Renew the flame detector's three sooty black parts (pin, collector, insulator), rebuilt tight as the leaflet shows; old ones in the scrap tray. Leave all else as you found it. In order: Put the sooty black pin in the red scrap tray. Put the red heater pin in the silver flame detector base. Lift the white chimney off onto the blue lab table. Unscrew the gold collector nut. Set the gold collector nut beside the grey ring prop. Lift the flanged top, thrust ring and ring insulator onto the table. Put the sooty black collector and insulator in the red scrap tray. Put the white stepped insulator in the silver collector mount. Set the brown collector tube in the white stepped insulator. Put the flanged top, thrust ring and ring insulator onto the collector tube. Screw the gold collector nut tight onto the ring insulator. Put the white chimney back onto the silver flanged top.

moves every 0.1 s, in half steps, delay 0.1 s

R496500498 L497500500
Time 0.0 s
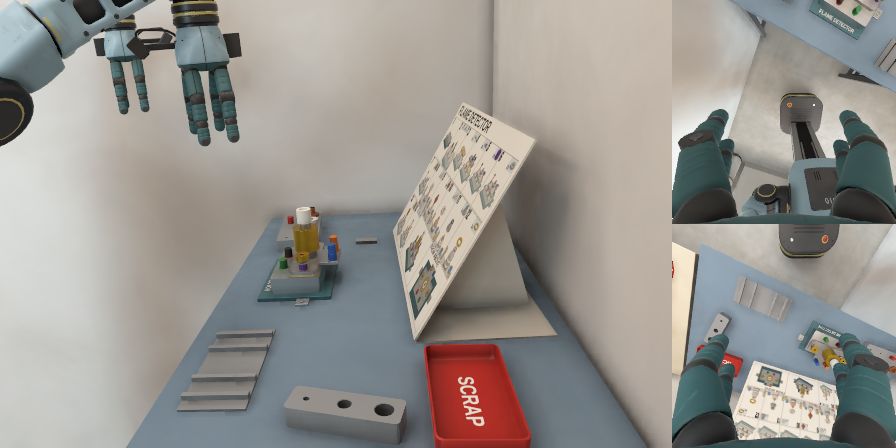C519 R452528436500600500467500594112t519434631i519566631m481566631r481434631e396510399 L398523514500600500533500406112t519566631i519434631m481434631r481566631e327496525

R496494498e502498503 L497494500
R496482498e502486503 L497482500e504484499
R496464498e502468506 L499462498e504466499
R496446498e500458514 L498446497e505452497
R496432498e496450525 L498432497e508446494
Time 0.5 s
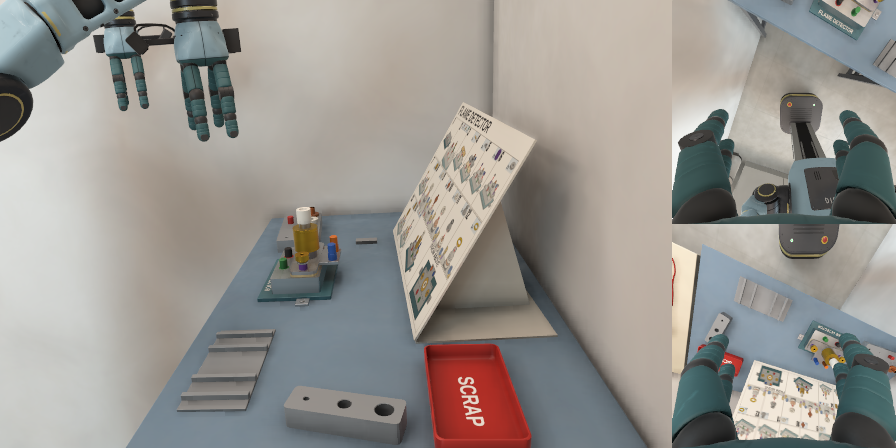C519 R452525436500600500467500594112t519434631i519566631m481566631r481434631e396506399 L398519514500600500533500406112t519566631i519434631m481434631r481566631e327491525

R497432500e498448521 L496432498e507444495
R497436500e499444513 L497436500e506442498
R497440500e502444503 L497440500e504442499
R499446498e505446497 L497444500e503442500
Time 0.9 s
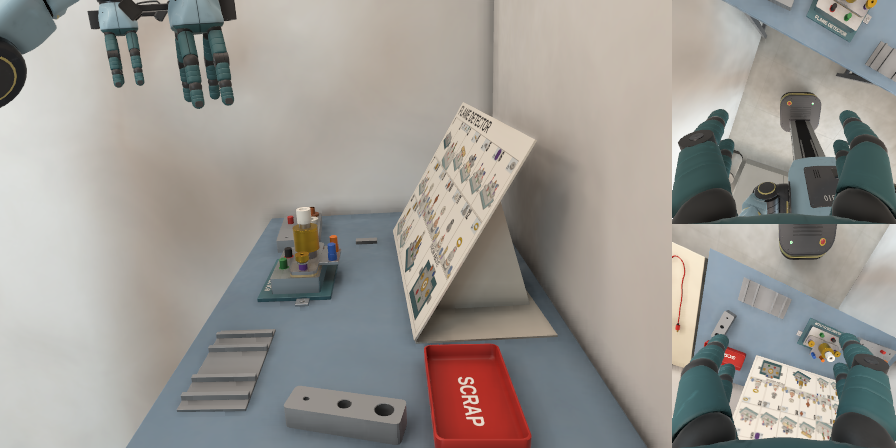C519 R452514436500600500467500594112t519434631i519566631m481566631r481434631e395496401 L398509514500600500533500406112t519566631i519434631m481434631r481566631e328482524

R498456497e506444481 L499454498e500444503
R496472498e506462484 L497472500
hold
R496496498
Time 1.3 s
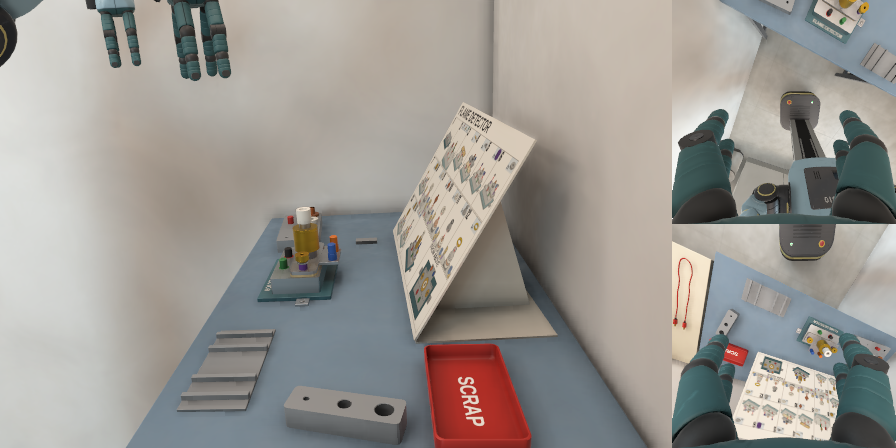C519 R452507436500600500467500594112t519434631i519566631m481566631r481434631e396488399 L398502514500600500533500406112t519566631i519434631m481434631r481566631e327474525

hold
hold
hold
hold
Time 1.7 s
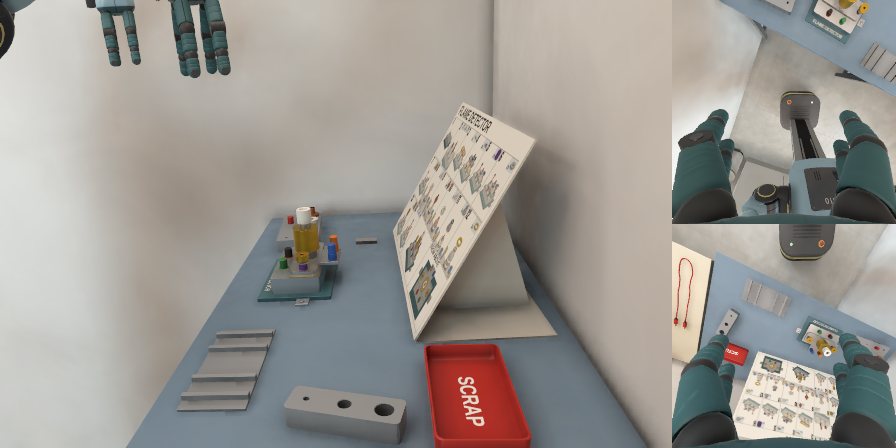C519 R452507436500600500467500594112t519434631i519566631m481566631r481434631e396489399 L398502514500600500533500406112t519566631i519434631m481434631r481566631e327474525

B504498501
B511495502
B520492504
B529488506
B537485508
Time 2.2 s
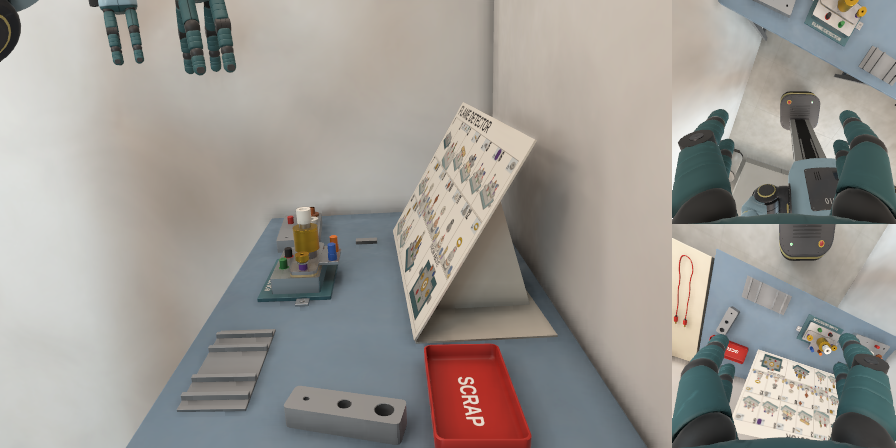C519 R457507437500600500466500594112t519434631i519566631m481566631r481434631e404489400 L402502514500600500534500406112t519566631i519434631m481434631r481566631e334474524

B543482510
B548480510
B552478511
B555477512
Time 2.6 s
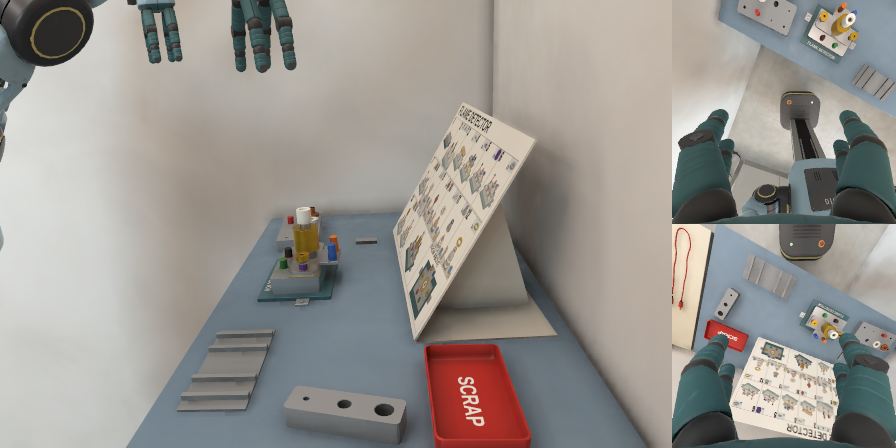C519 R478507440500600500464500593112t519434631i519566631m481566631r481434631e426489401 L421502516500600500537500407112t519566631i519434631m481434631r481566631e353474524

B556477512
B556477512
B554478511
B550479511
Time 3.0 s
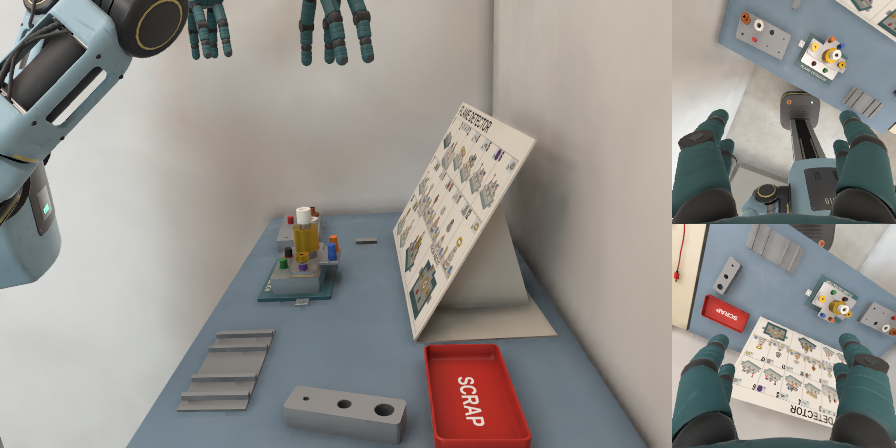C519 R503507445500600500460500592112t519434631i519566631m481566631r481434631e452489404 L443502518500600500540500408112t519566631i519434631m481434631r481566631e374474524

B545481510
B539483509
B532486507
B524490505
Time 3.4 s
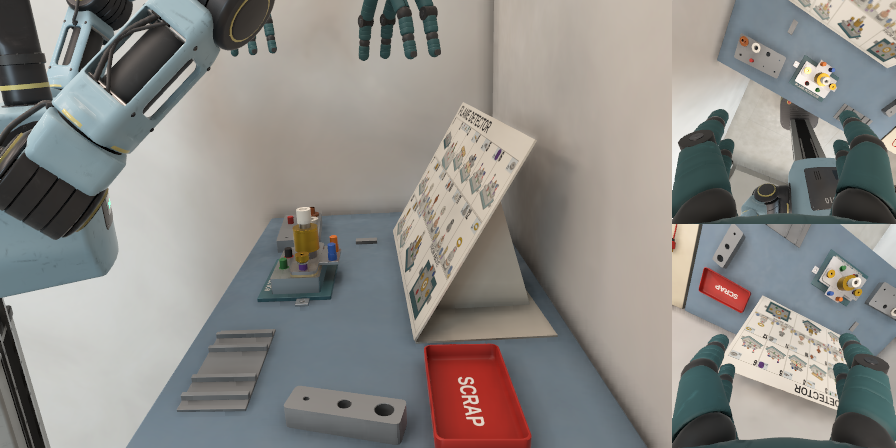C519 R523507449500600500458500591112t519434631i519566631m481566631r481434631e471488406 L461502521500600500542500409112t519566631i519434631m481434631r481566631e390474525

B515494503
hold
hold
hold
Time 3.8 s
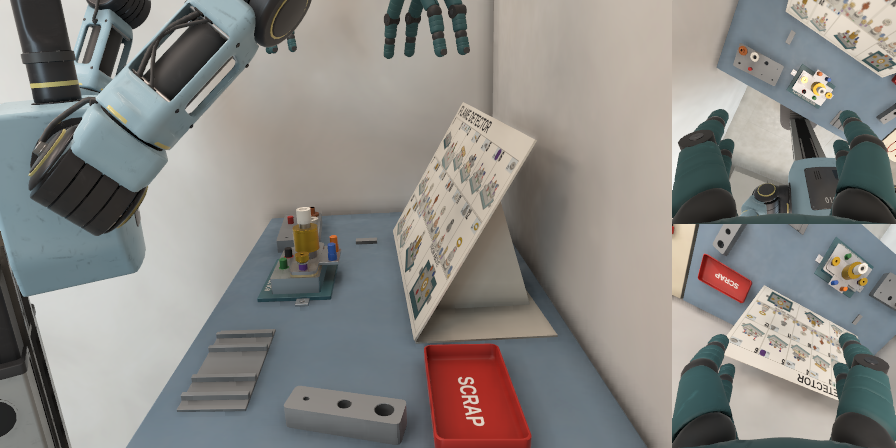C519 R528507450499600500457500590112t519434631i519566631m481566631r481434631e475488406 L466502521500600500543500410112t519566631i519434631m481434631r481566631e393474525

hold
hold
hold
hold
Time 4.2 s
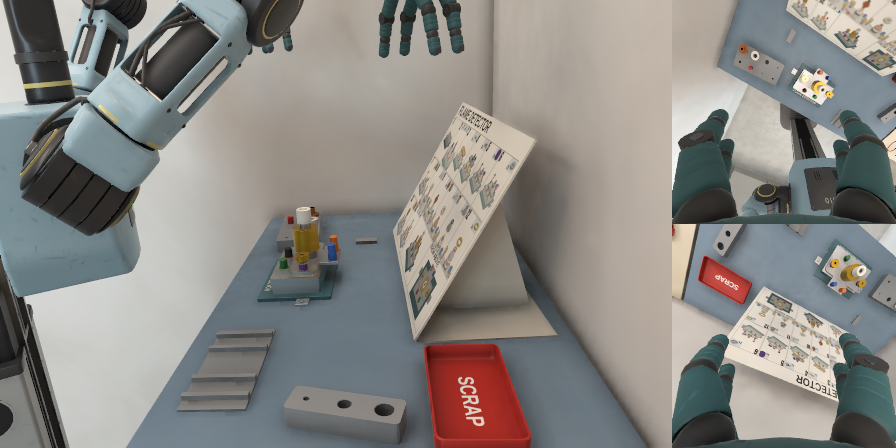C519 R527507450500600500457500590112t519434631i519566631m481566631r481434631e476489407 L465502522500600500543500410112t519566631i519434631m481434631r481566631e394474525

hold
hold
R488506504500498500500t500512500i500488500m500488500r500512500 L495510503t500488500i500512500m500512500r500488500e502508513
R481514511500492500500 L498526511500496500500e501516529
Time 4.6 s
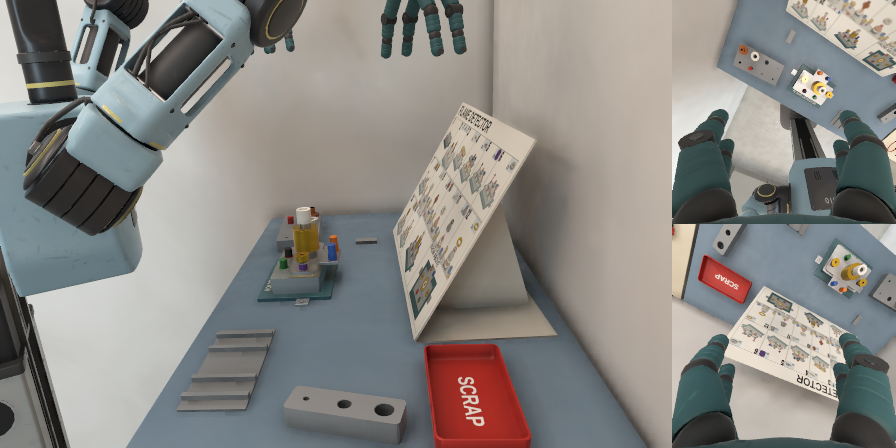C519 R527507450500600500457500590112t519435631i519565631m481565631r481435631e476488407 L465502521500600500543500410112t519566631i519434631m481434631r481566631e394474525

R468522520500476500500t500511500i500489500m500489500r500511500 L496550522500486500500t500489500i500511500m500511500r500489500e495528549
R459526526500456500500t500510499i500490499m500490499r500510499 L493568532500476500500t500489499i500510499m500510499r500489499e489536561
R455528526500438500500t500511500i500490500m500490500r500510500 L489576537500464500500t500489500i500511500m500511500r500489500e488544567
R457526525500424500500t500511500i500489500m500489500r500511500 L489576537500456500500t500489500i500511500m500511500r500489500e490546563
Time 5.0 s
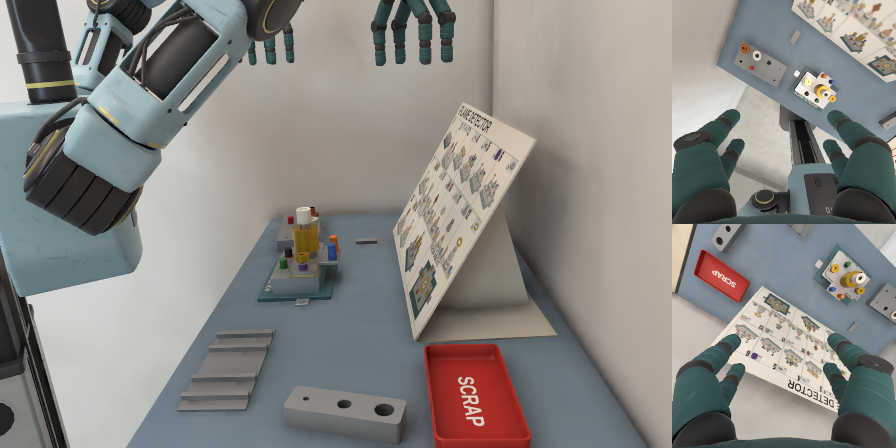C519 R523511453500600500444500583084t519451631i519551631m481551631r481449631e475486401 L465510525500600500550500414084t519549631i519449631m481449631r481551631e392479534

R460526523500418500500t500512500i500489500m500489500r500511500 L491576536500452500500t500488500i500512500m500512500r500488500e490544556
R464524522500414500500t500511500i500489500m500489500r500511500 L492576535500450500500t500488500i500511500m500511500r500489500e491544550
R466524521501414502500t500512500i500489500m500489500r500511500 L494574533500450500500t500488500i500511500m500511500r500489500e488538542
R466522521501412502500t500512500i500489500m500489500r500511500 L493574532500450500500t500488500i500512500m500512500r500488500e489538540
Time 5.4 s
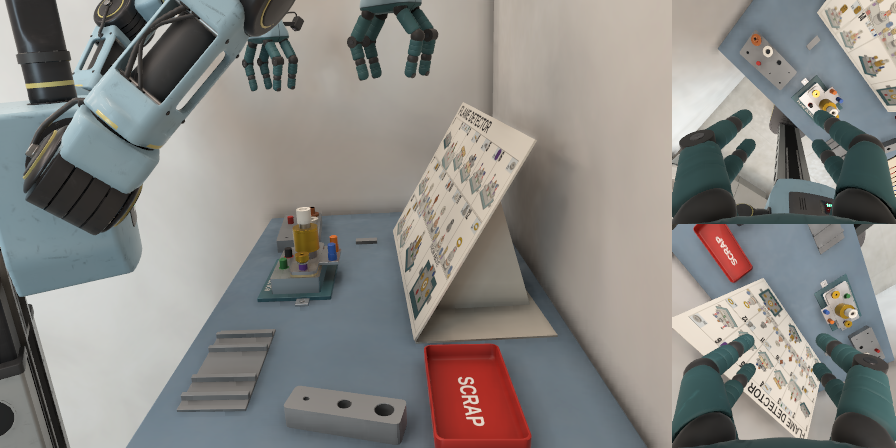C519 R517515458500600499413501549057t519465631i519538631m481538631r481462631e476486398 L464523531500600500572500430056t519534631i519462631m481462631r481538631e390487543

R465522520500414500500t500512500i500488500m500488500r500512500 L491574533502450499500t500488500i500512500m500512500r500488500e489540537
R465522520500414500500t500506500i500488500m500488500r500512500 L491574533502450499500t500495500i500512500m500512500r500488500e490538534
R466522521500414500500t500505500i500494500m500494500r500506500 L492574535502450499500t500496500i500506500m500506500r500494500e490544534
R466522521500412500500t500501499i500497499m500497499r500503499 L492574535500450500500i500502499m500502499r500498499e493542532
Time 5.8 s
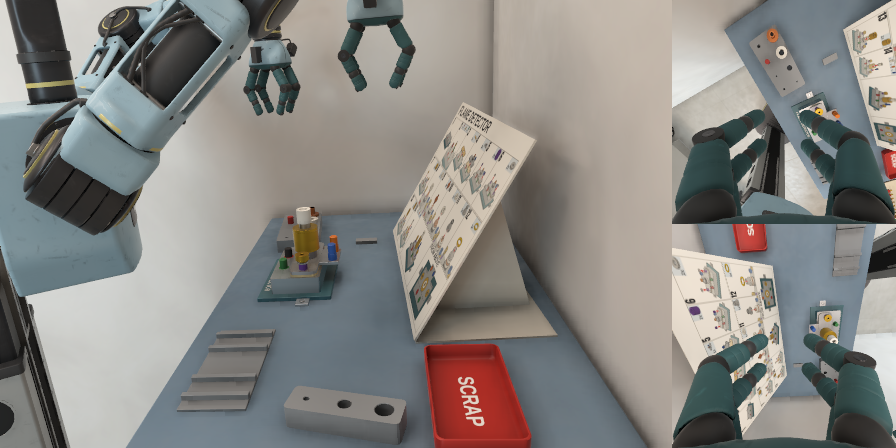C519 R512519461500600499400500502032t519477631i519525632m481525632r481475632e477487397 L463535537500600500588500453031t519523631i519476631m481476631r481524631e387493549

R466522521500412500500t500508498i500490497m500490497r500510497 L491574533500450500500t500492498i500509497m500509497r500491497e492542530
R466522521501412502500t500501500i500498500m500498500r500502500 L493574532500448500500t500499500i500502500m500502500r500499500e493544529
R467522518501414502500t500505499i500491498m500491498r500509498 L493574532500448500500t500495498i500509498m500509498r500491498
R467522518500414500500t500497501i500502501m500502501r500498501 L493574532500450500500t500503501i500498501m500498501r500502501e493544525
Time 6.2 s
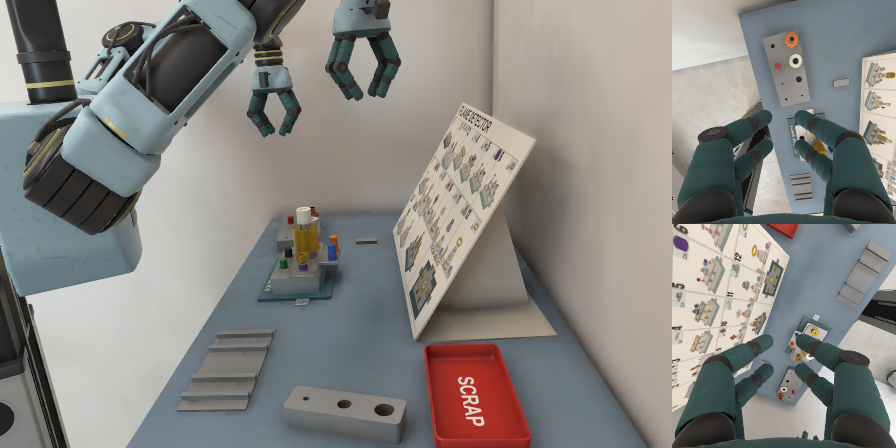C519 R506523466501600500411500454022t519481630i519519630m481519630r481481630e478489397 L462547543500600500598500480022t519519631i519481630m481481630r481520630e386500554

R467522518500414500500 L493574532502450499500e493546525
R466524521500414500500 L491574533502450499500e494550523
R466522521500414500500 L492574535502450499500e493550522
R466524521500412500500 L492574535500450500500
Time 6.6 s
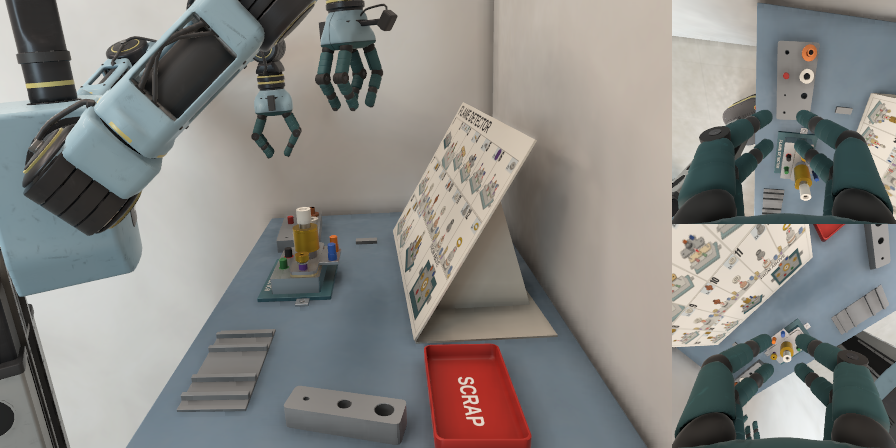C519 R501526469501600500443500418025t519479631i519520631m481520631r481480631e480491398 L461560549500600500600500509025t519521631i519480631m481480631r481520631e384508558

R468522520500412500500 L494574533500450500500
R467522518500412503500 L493574532500450500500
R467522518501414502500 L493574532502450499500e496538512
R467522518501414502500 L492576530502450499500
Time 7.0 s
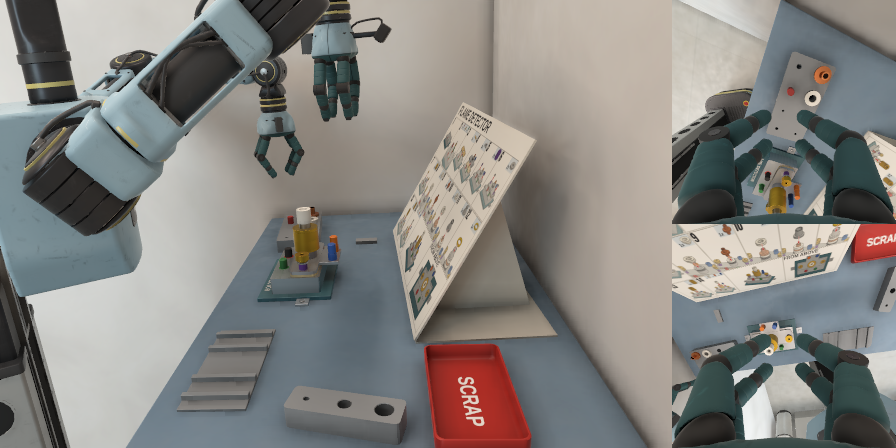C519 R496530473501600500489500401025t519479631i519521631m481521631r481479631e482493400 L460572555500600499593500537026t519521631i519479631m481479631r481521631e383513560

R468524520500414500500 L493578532502454499500
R467524518500412500500 L493580532500460500500
R467524518500412500500e505514518 L494570526500472500500e503536508
R467522518500414500500 L495554518
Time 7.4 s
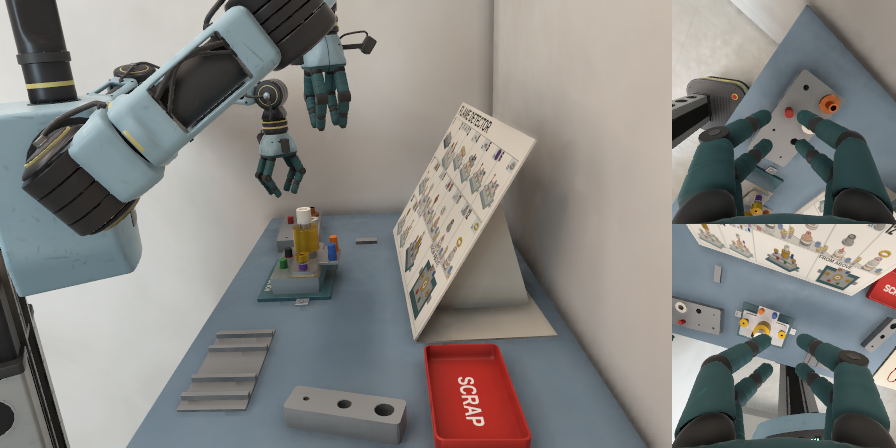C519 R491534477501600500537500407025t519479631i519521631m481521631r481479631e483496403 L459585560500600500581500559026t519521631i519479631m481479631r481521631e383519561

R468522520500414500500 L497530509502492499500
R466522521500414500500
R468524520500412500500
R467522518501412502500
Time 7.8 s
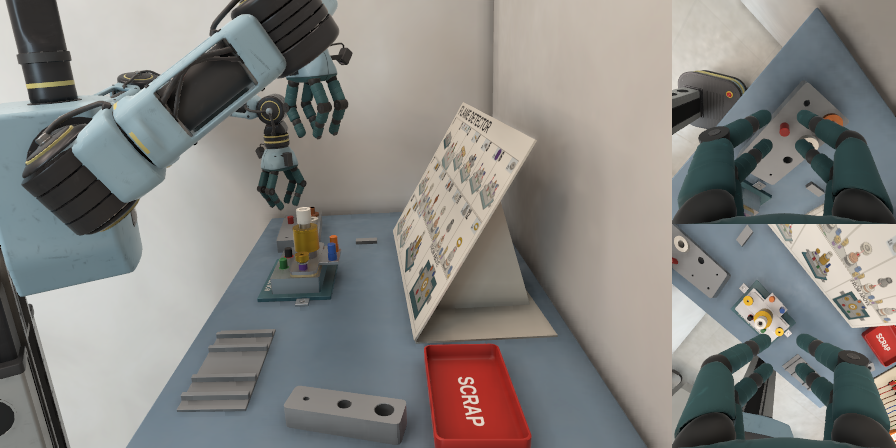C519 R486538481501600500577499436026t519479631i519521631m481521631r481479631e484499406 L459591563500600500578500563026t519521631i519479631m481479631r481521631e383522562

R467524518501412502500
R468522520500414500500
R468524520500414500500
R468522520500414500500
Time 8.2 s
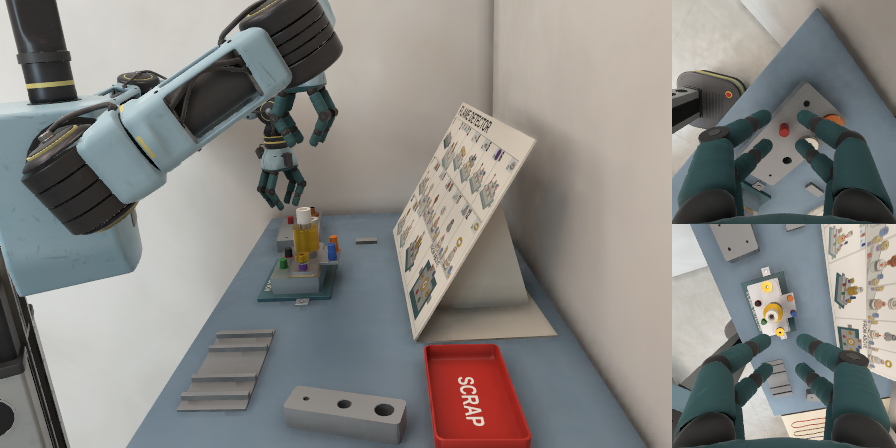C519 R481542484501600500598499480026t519479631i519521631m481521631r481479631e484502410 L459591562500600500578500563026t519521631i519479631m481479631r481521631e383522562

R467524518500414500500e498516526
R467524518500414500500
R467524518500412500500
R468524520500412500500
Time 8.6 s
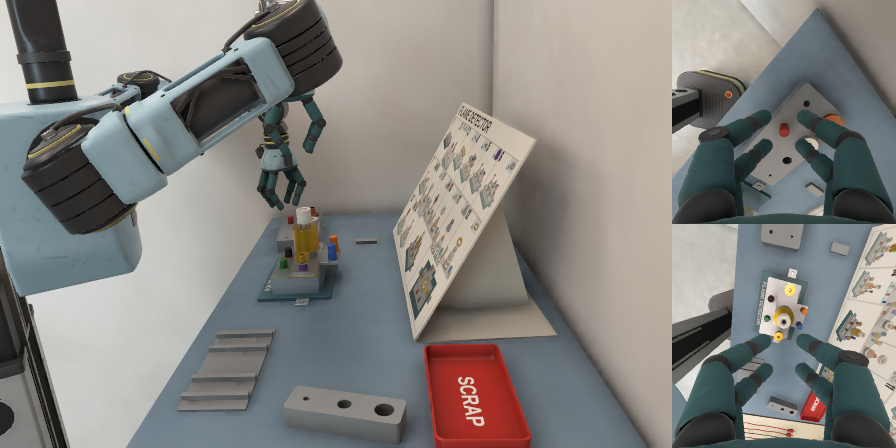C519 R475546488501600500596499528026t519479631i519521631m481521631r481479631e484505414 L459591562500600500578500563026t519521631i519479631m481479631r481521631e383522562

R468524520500412500500
R468524520500414500500 L499500498
R466524521500414500500
R465526520500414500500
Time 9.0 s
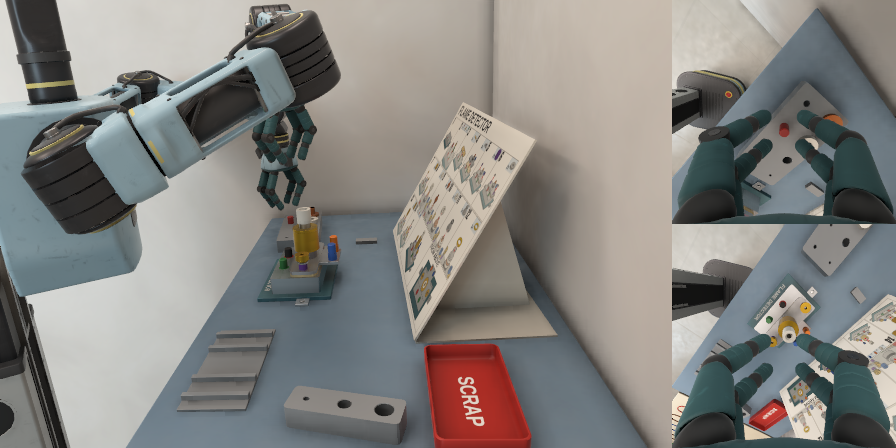C519 R470550492501600500571499570026t519479631i519521631m481521631r481479631e484509418 L459591563500600500578500563026t519521631i519479631m481479631r481521631e383522562

R462530522500422500500
R461532525500432500500
R464532522500452500500
R471528518500470500500
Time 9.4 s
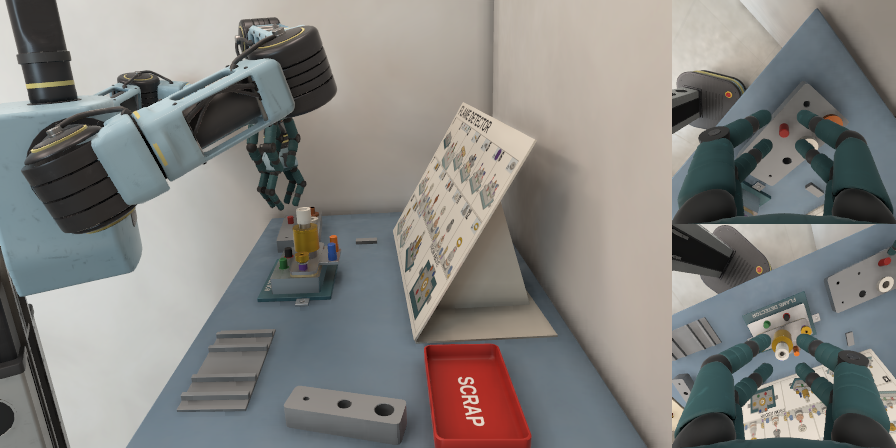C519 R464555496501600500535500594026t519479631i519521631m481521631r481479631e482512423 L459591563500600500578500563026t519521631i519479631m481479631r481521631e383522562

R481518508
hold
hold
hold
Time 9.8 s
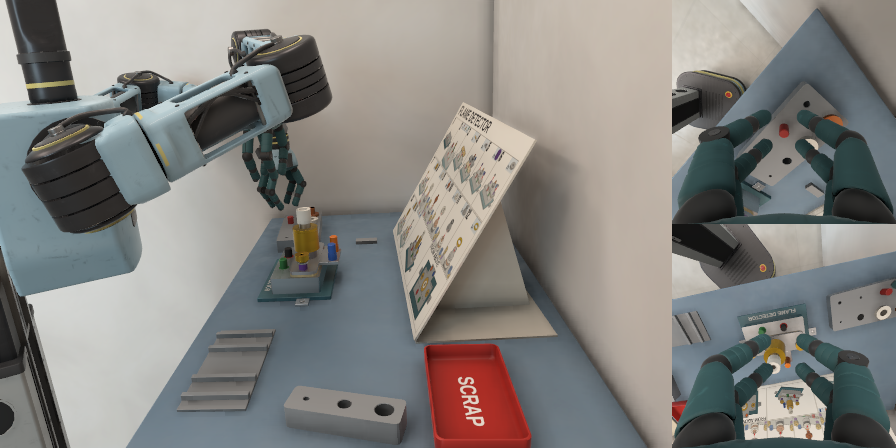C519 R461558498501600500526500597026t519479631i519521631m481521631r481479631e481513425 L459591563500600500578500563026t519521631i519479631m481479631r481521631e383522562

hold
R499500498
L498498497
L497496495
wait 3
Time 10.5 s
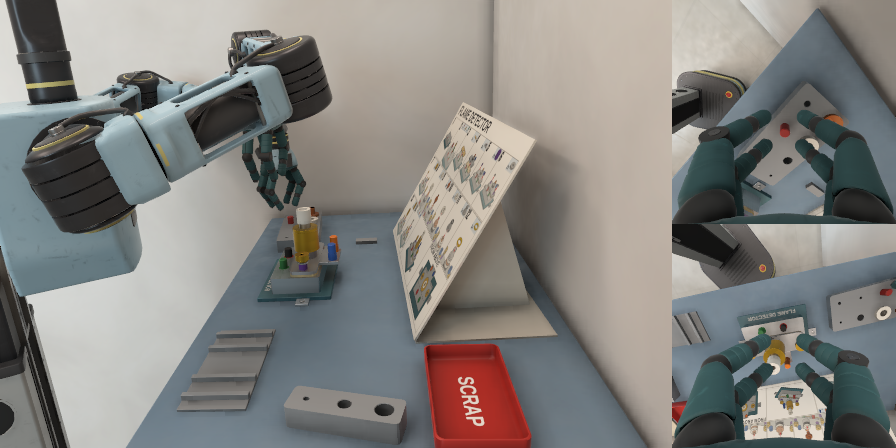C519 R461558498501600500526500597026t519479631i519521631m481521631r481479631e481514425 L459591562501600500578500563026t519521631i519479631m481479631r481521631e383522562

hold
R499510496
R501522494
R504544495501498502500
R504560495
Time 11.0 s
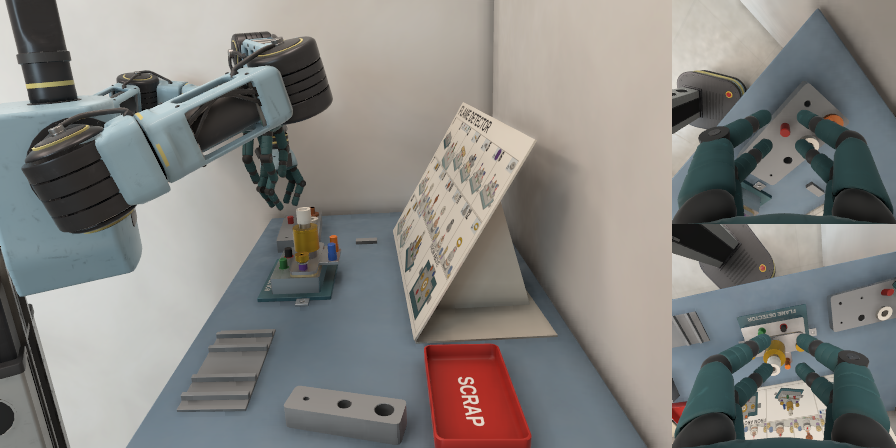C519 R461560498501600500526500597026t519479631i519521631m481521631r481479631e482515425 L459591562501600500578500563026t519521631i519479631m481479631r481521631e383522562

R502570496e510528498
R499572496e507526500
R499570496
R498570497
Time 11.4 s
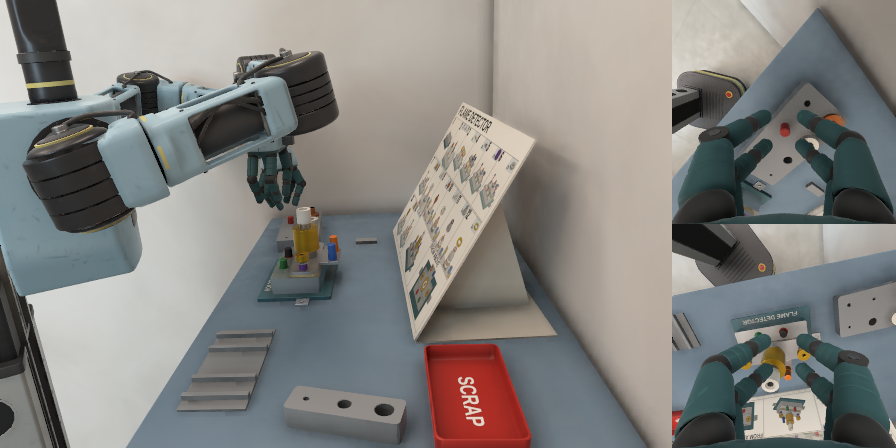C519 R462572498500600500525500597026t519479631i519521631m481521631r481479631e484519424 L459591562500600500578500563026t519521631i519479631m481479631r481521631e383522562

R499570496
R498570497
R499570496500500500500
R498570497
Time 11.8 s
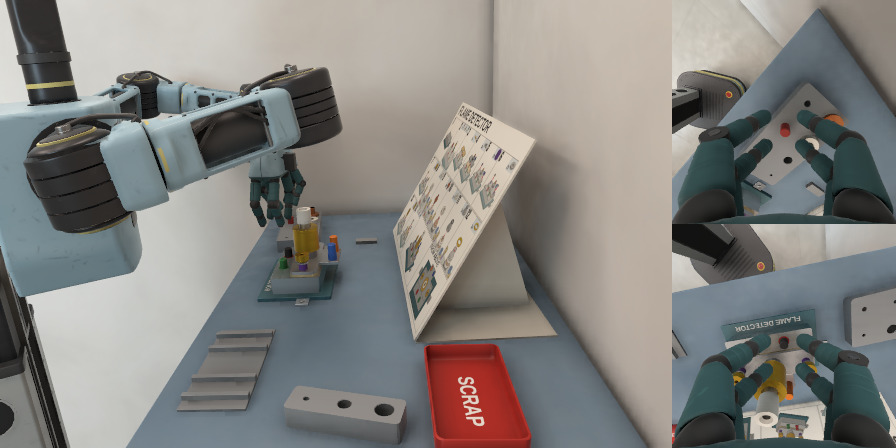C519 R462583498500600500525500597026t519479631i519521631m481521631r481479631e485525425 L459591562501600500578500563026t519521631i519479631m481479631r481521631e383522562

R499566498
R498560497
R499546498
R499532496
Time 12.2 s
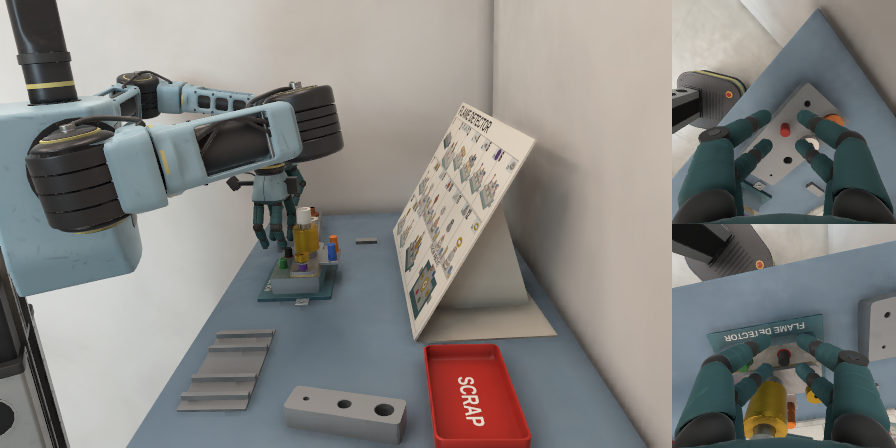C519 R462594498500600500526500597026t519479631i519521631m481521631r481479631e485530425 L459591562500600500578500563026t519521631i519479631m481479631r481521631e383522562

R499518498
hold
hold
hold
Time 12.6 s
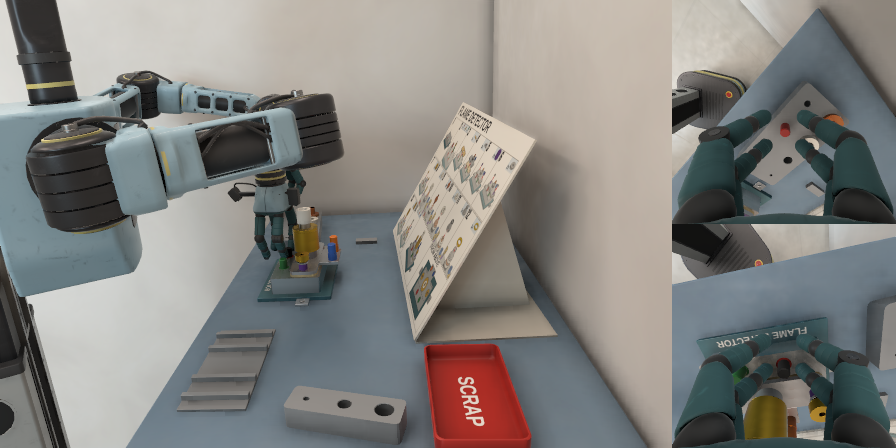C519 R462597498500600500525500597026t519479631i519521631m481521631r481479631e485531426 L459591562500600500578500563026t519521631i519479631m481479631r481521631e383522562

R499498496
hold
Rt500505500i500495500m500495500r500505500
hold
Rt500505500i500495500m500495500r500505500
